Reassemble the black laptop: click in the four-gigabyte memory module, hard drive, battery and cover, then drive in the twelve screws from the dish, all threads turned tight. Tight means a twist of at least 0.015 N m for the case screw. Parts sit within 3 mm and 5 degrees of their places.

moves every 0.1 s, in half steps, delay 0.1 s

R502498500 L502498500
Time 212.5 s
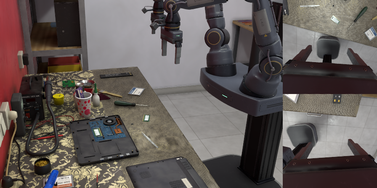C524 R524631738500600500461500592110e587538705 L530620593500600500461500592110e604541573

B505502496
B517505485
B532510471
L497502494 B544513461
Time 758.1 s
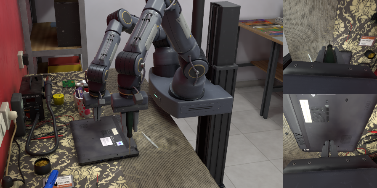C524 R451680568493598520406500467004e475585622 L489646485500600500403500477026e516548548

R505498491500572500500
R505498491500572500500
R505500491500572500500
R505500491500572502500
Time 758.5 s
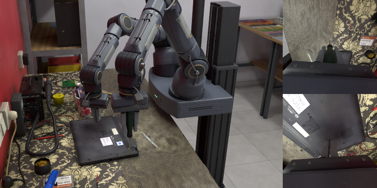C524 R451680565506598520404500528004e475590619 L489646485500600500403500477026e516548548

R504498489500574502500
R504496487498572500500
R502498489498572500500
R502500489500572500500
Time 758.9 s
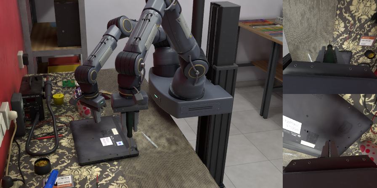C524 R452680562515598514432500574004e475591619 L489646485500600500403500477026e516548548

R504502485500568500500e492508503
R501514471500548500500
R499528460498526500500
R501528471498510500500
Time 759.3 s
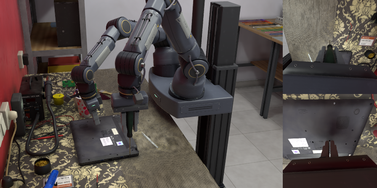C524 R452682557520598507468500595004e475597616 L489646485500600500403500477026e516548548

R502518488
hold
R500500502
R500498502500500500509
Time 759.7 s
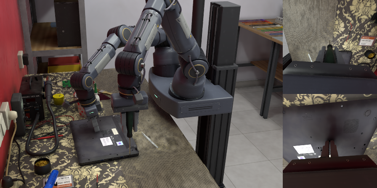C524 R452686554520598506471500596004e475600615 L489646485500600500403500477026e516548548

hold
hold
hold
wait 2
R503498504500500500510
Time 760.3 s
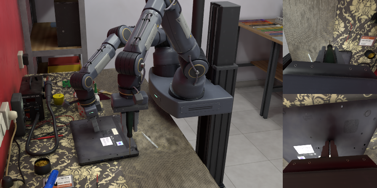C524 R452686554520598506471500596004e475600615 L489646485500600500403500477026e516548548

R503498504500500500505
hold
R500498502
hold
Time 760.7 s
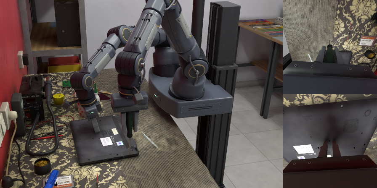C524 R452686554520598506471500596010e475600615 L489646485500600500403500477026e516548548

hold
hold
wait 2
R498486502498500502500
R494474499499500506500
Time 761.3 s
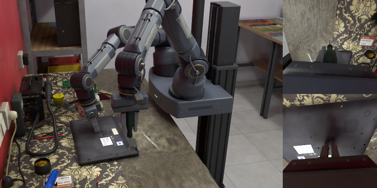C524 R452686554520598506471500596008e475600615 L489646485500600500403500477026e516548548

R481472495496500515500
R468478491494500523500
R464482492492500524500
R468484491493500521500
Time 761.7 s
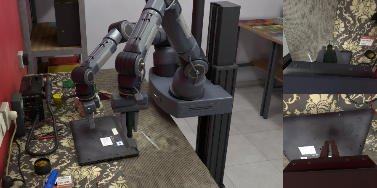C524 R446680552508600502471500596008e477595616 L489646485500600500403500477026e516548548

R479490497496500513500
hold
hold
hold
R504498501500476502505
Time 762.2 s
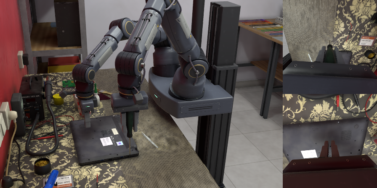C524 R443679551500600500471500596008e478592616 L489646485500600500403500477026e516548548

R507500503500452502500
R507500503500438500500
R505500505500432500500
R507500505500430500505
